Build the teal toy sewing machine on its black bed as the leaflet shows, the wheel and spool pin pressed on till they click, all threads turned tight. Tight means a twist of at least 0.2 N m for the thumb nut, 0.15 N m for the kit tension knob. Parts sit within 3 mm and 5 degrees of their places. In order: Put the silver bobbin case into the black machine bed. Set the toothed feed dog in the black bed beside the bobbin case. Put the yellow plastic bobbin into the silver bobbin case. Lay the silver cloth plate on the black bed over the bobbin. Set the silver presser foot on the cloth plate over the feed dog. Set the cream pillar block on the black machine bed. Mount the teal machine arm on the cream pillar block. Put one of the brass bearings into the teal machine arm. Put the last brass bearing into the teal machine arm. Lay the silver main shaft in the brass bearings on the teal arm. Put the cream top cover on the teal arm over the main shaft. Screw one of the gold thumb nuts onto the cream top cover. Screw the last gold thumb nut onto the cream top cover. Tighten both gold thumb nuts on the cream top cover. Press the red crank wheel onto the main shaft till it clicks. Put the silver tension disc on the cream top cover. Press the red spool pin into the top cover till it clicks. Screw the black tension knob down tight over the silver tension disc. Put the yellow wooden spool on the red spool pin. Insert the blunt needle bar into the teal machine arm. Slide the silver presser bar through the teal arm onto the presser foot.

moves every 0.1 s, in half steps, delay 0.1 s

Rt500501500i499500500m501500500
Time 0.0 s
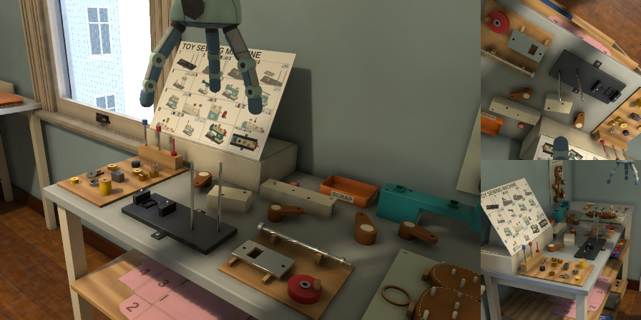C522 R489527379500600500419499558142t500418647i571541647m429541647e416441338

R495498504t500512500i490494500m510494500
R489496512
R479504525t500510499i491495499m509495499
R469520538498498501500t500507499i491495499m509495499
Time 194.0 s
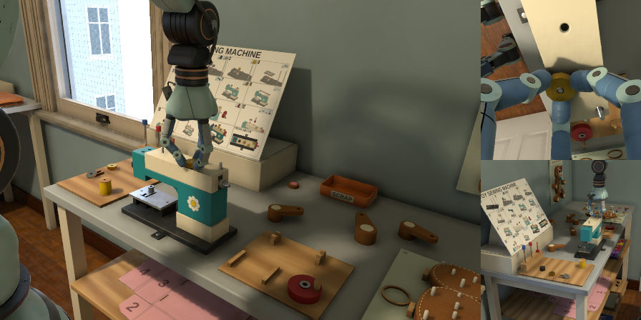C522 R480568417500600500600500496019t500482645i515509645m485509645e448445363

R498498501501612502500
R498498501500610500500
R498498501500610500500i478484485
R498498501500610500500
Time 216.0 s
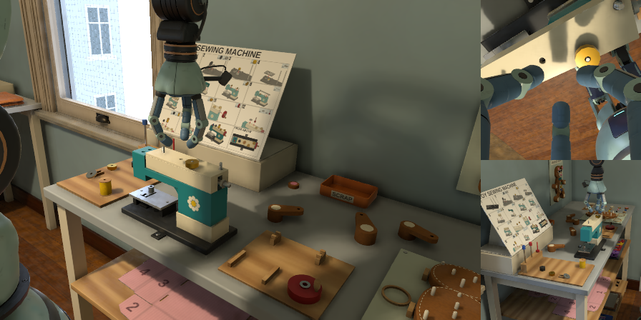C522 R476559420499600500485500401035t500474647i522512647m478513646e445443359

R518522485500520500500
R509522492499512498500
R503518497499506498500
R499510498
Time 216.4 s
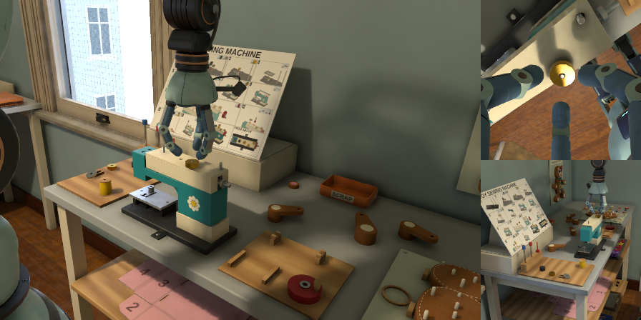C522 R480563417499600500473499404036t500474647i522513647m478513646e446444360

hold
hold
hold
R501508502
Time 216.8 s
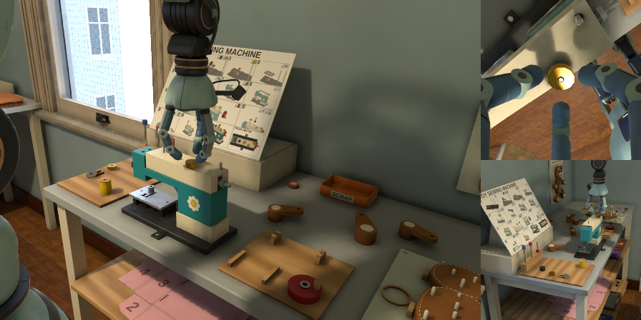C522 R479563417499600500472500404036t500474647i523513647m478513646e446444360

R501516502
R500520500
R500516500
R500510500
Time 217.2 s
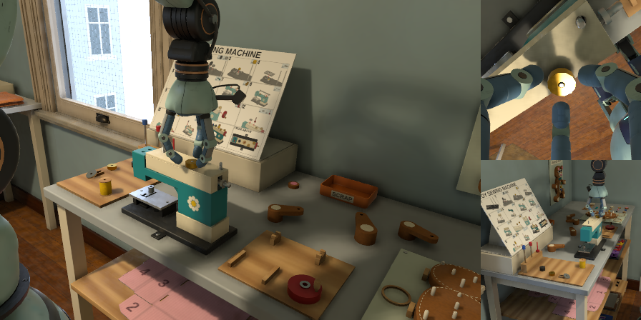C522 R479567417499600500472499404036t500474647i523513647m478513646e448445362

hold
R500500500
hold
Rt500506500i496498500m504498500
hold
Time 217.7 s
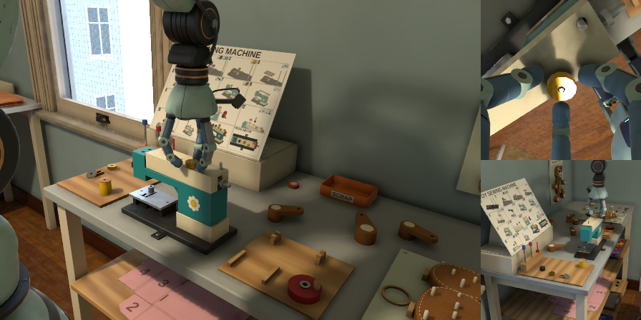C522 R480567417499600500472499404034t500475647i522513647m478513646e448445363

Rt500506500i496497500m504498500
Rt500505500i496497500m504498500
Ri496497500m504498500
Rt500507496i492496496m507495496
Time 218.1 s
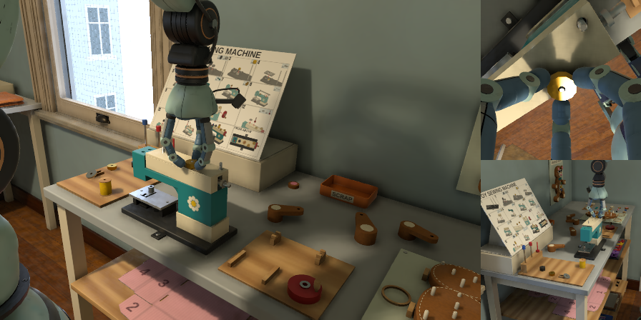C522 R480567417500600500472500404023t500481647i517510647m483510647e448445363

Rt500519489i477487485m522487486
Rt500527483i469482475m530482476
Ri470483477m529483478
Rt500528482i467481473m532482474
R500500500t500530481i465480470m534481472
Rt500530480i464480469m534481471
R500500497
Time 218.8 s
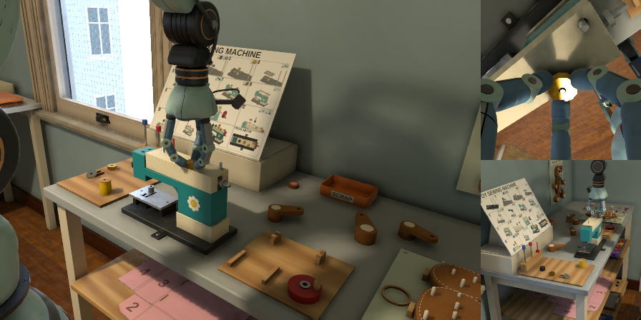C522 R479568417500600500472500404019t500483645i516509645m485508645e448445363

R499500496500492500500
R499500493500484500500
R499500493500478500500
R500500494500472500500
